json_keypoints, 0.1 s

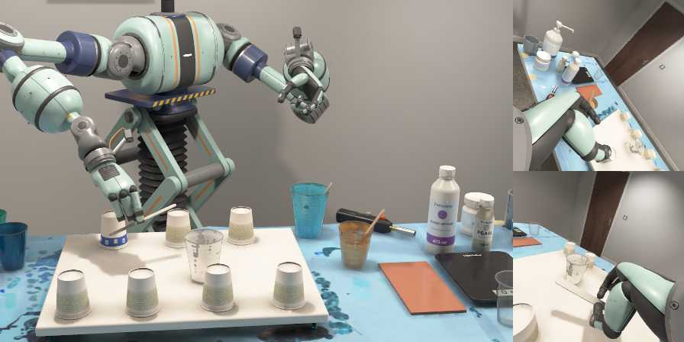R 509 -561 883, 28 18 -94, 86 -48 17, 3, tips 18 33 107, 19 58 109, 6 44 65, -10 42 58. L 574 -123 1067, 2 -93 -38, -91 -17 37, 27, tips 15 -17 125, 16 -74 126, 6 -43 74, -10 -40 66. Camera 1502 -1461 1418, -58 75 -30, 79 62 1
{"right": {"points": [474.6, -582.4, 995.6, 498.7, -555.5, 880.6, 518.4, -566.5, 884.5], "thumb": [17.6, 33.2, 106.7], "index": [18.7, 57.6, 108.7], "middle": [6.4, 44.5, 64.7], "ring": [-10.2, 41.9, 57.8]}, "left": {"points": [571.7, -12.2, 1111.9, 552.4, -127.2, 1075.2, 595.3, -119.3, 1057.9], "thumb": [15.3, -16.9, 124.7], "index": [15.6, -74.5, 125.8], "middle": [6.0, -43.3, 74.2], "ring": [-10.1, -40.0, 66.2]}}

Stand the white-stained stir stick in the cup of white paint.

{"right": {"points": [461.8, -542.8, 995.1, 500.1, -510.3, 885.6, 516.5, -521.9, 889.8], "thumb": [18.5, 37.2, 104.7], "index": [19.5, 53.0, 106.6], "middle": [6.4, 44.6, 64.7], "ring": [-10.1, 41.1, 58.6]}, "left": {"points": [571.2, -54.9, 1105.0, 551.8, -167.9, 1063.7, 588.6, -160.2, 1046.2], "thumb": [15.3, -18.9, 124.7], "index": [14.6, -74.5, 125.8], "middle": [6.0, -44.3, 74.2], "ring": [-10.1, -41.0, 66.2]}}
